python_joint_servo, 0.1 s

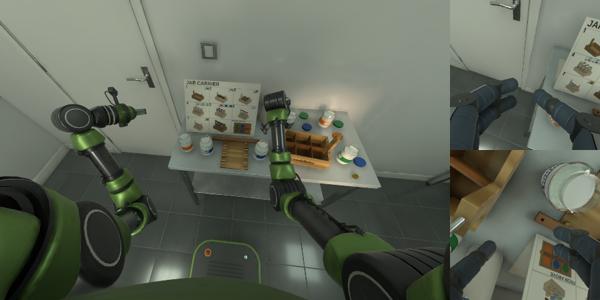R joints -9 33 87 -32 -91 -121, 702 -171 155, 15 9 -99, -57 82 -1, 68, tips 0 -43 146, 12 42 147, -12 42 146. L joints 37 20 130 58 -106 89, 562 418 330, 74 20 -64, 26 -97 0, 18, tips 0 18 145, 12 -17 147, -12 -17 147. Torso joints 634. Base. Head 6 55. Camera 106 9 788, 56 6 -83, 10 -99 0
right.servo_j([-0.159, 0.572, 1.510, -0.562, -1.587, -2.105])
right.gripper.move(0.068)
right.move_thumb(0.000, -0.043, 0.146)
right.move_index(0.012, 0.042, 0.147)
right.move_middle(-0.012, 0.042, 0.146)
left.servo_j([0.642, 0.353, 2.268, 1.013, -1.847, 1.560])
left.gripper.move(0.018)
left.move_thumb(0.000, 0.018, 0.145)
left.move_index(0.012, -0.017, 0.147)
left.move_middle(-0.012, -0.017, 0.147)
torso.move(0.634)
base.move(0.000, 0.000, 0.000)
head.move(0.101, 0.967)

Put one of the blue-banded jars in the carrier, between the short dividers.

right.servo_j([-0.245, 0.490, 1.655, -0.589, -1.692, -2.278])
base.move(0.000, 0.000, 0.001)
